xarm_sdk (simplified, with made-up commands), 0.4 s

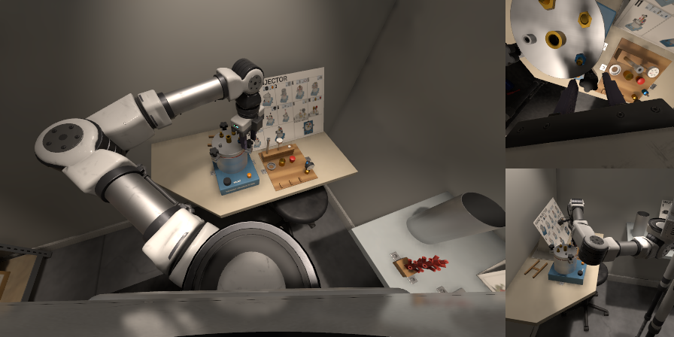R 665 6 188, 0 1 -100, 79 -61 0, 43. Base. Head -1 55. Camera 242 -1 622, 57 -1 -82, -2 -100 0
arm.set_servo_cartesian([665.5, 6.0, 188.3, -179.8, -0.2, 52.3])
arm.set_gripper_position(329)
base.move(0.0, 0.0, 0.0)
head.move(-1.0, 54.9)

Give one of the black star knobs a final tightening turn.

arm.set_servo_cartesian([664.7, 4.5, 188.1, -179.6, -0.2, 52.3])
arm.set_gripper_position(0)
base.move(0.0, -0.1, 0.0)
head.move(-1.1, 54.9)
